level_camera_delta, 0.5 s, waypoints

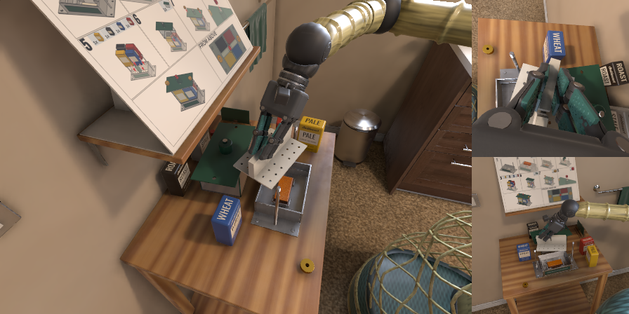R 38 377 392, -41 81 -42, -77 -6 64, 16. Camera 581, -5 71 70, 100 7 0

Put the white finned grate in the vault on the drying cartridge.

R551573488489462500493
